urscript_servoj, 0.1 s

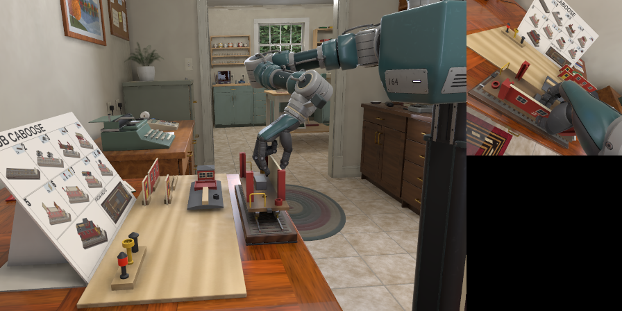R joints 80 41 -103 134 34 -93 111, 419 -77 118, 1 4 -100, 97 -22 0, 20, tips 15 29 124, 23 65 126, 5 64 125, -10 40 60, -21 38 57. Torso joints 673. Base. Camera 764 716 358, -28 -93 -23, -96 29 -3
servoj([1.3882, 0.7164, -1.8014, 2.3449, 0.6016, -1.6267, 1.9347])
rq_move(201)
set_thumb([0.015, 0.029, 0.124])
set_index([0.023, 0.065, 0.126])
set_middle([0.005, 0.064, 0.125])
set_ring([-0.010, 0.040, 0.060])
set_little([-0.021, 0.038, 0.057])
set_torso([0.673])
set_base([0.000, 0.000, 0.0000])

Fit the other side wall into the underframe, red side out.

servoj([1.3889, 0.7153, -1.8005, 2.3456, 0.6032, -1.6285, 1.9352])
rq_move(196)
set_thumb([0.015, 0.028, 0.124])
set_middle([0.006, 0.066, 0.125])
set_ring([-0.010, 0.040, 0.062])
set_little([-0.021, 0.039, 0.059])
set_base([0.000, 0.000, -0.0004])
